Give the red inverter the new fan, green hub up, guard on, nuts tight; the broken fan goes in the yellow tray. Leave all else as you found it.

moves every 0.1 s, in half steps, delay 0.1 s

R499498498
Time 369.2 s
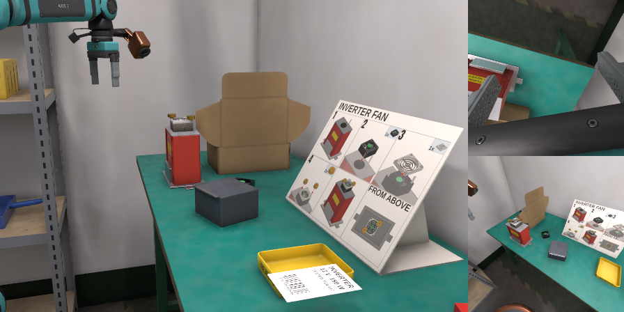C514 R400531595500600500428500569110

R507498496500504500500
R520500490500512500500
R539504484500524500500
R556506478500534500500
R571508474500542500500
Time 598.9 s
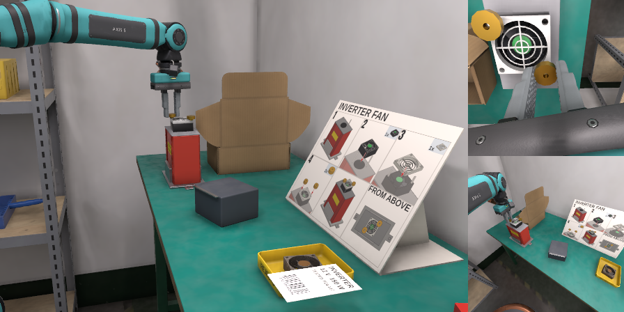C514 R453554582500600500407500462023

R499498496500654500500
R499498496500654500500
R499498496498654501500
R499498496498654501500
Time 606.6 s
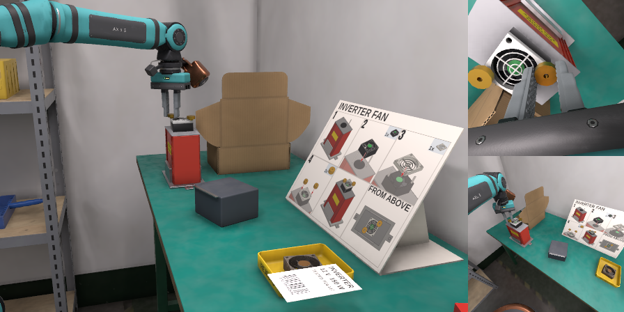C514 R453554581500600500409500541023

R499498498499576498500
R499498498500500500500
hold
hold
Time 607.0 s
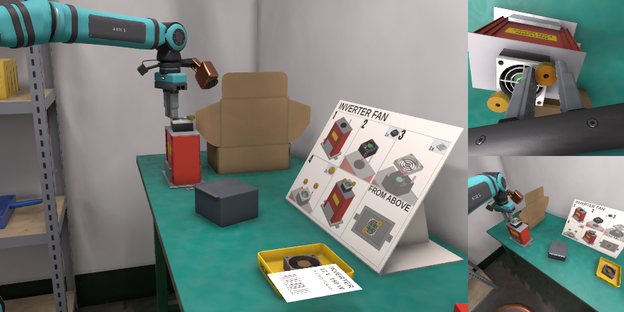C514 R453554582500600500436500577023

hold
hold
R499498498500496500517
hold
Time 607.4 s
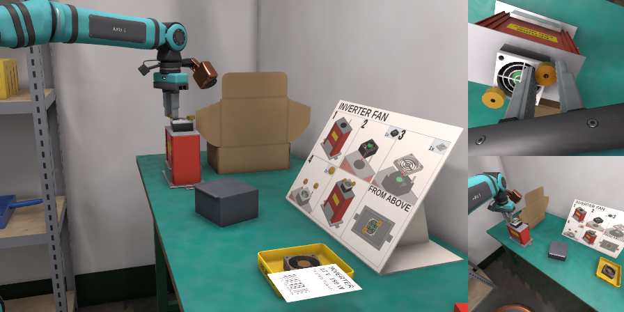C514 R453554582500600500427500569023

hold
hold
hold
hold
R497476499
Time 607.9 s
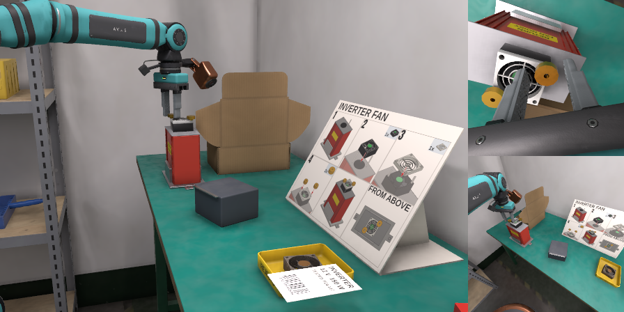C514 R453554581500600500427500568040

R497456497502500499505
R495438489508500493500
R491436478516500485503
R487446466526502475500
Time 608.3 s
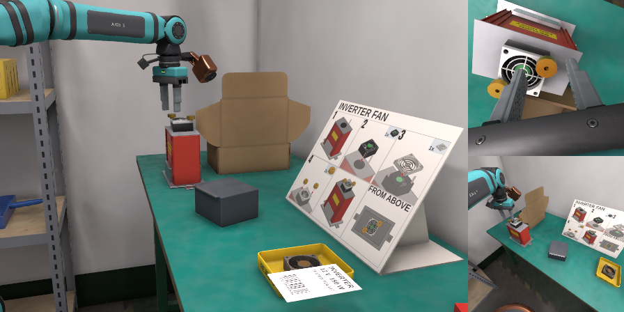C514 R453548581501600502427500568046

R481458458531502472509
R477468453534502468500
R476472451536500468507
R476474449535500466500
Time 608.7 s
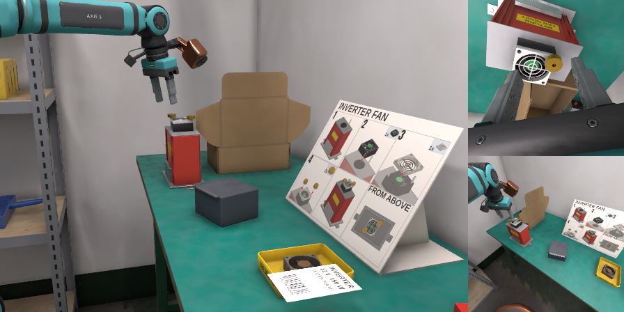C514 R450542575516597517427500568063

R476474449535500466506
R473474448535502466500
R473472448535502466506
R471472448536502468500
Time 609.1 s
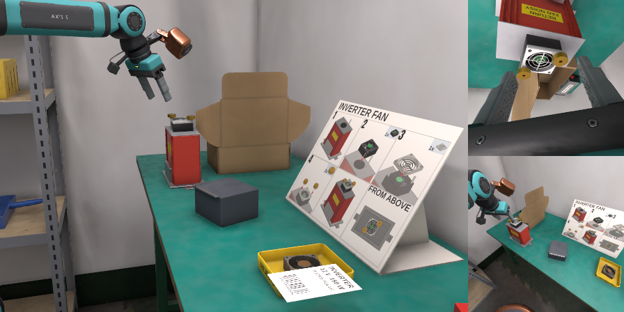C514 R446538567532588535427500569075

R471472448536500468504
R474474451532500469500
R476476457529500472500
R481480466523502478500
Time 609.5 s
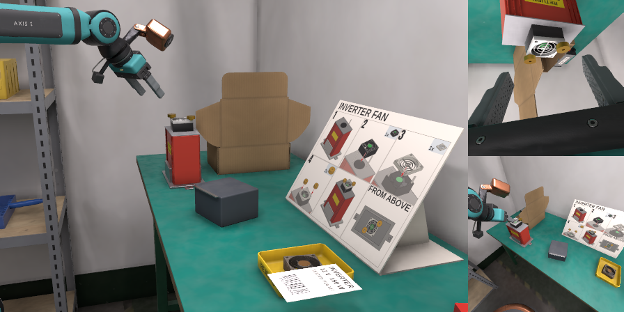C514 R442534560546574549427500569078

R486486475518502484500
R491492484
hold
hold
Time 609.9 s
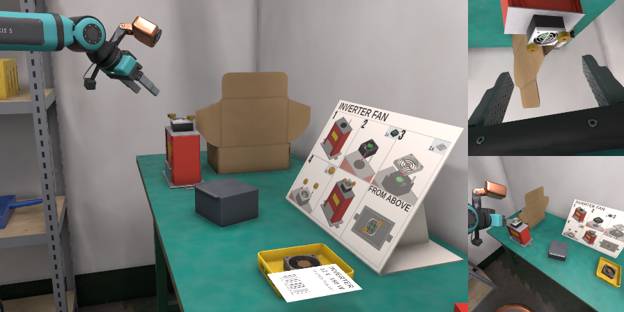C514 R440532556553565555428500569078

hold
R499496498
hold
hold
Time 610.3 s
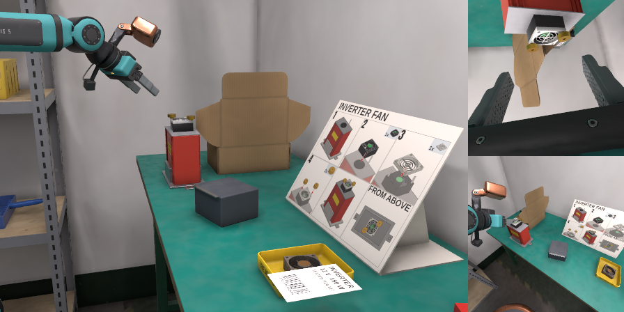C514 R440532556553564555428499569078

hold
hold
hold
hold
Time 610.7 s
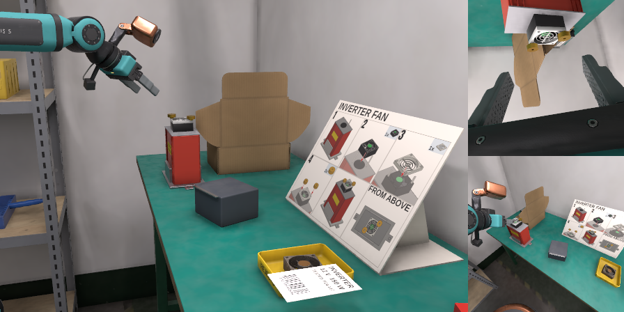C514 R440532556553564555428499569078

done
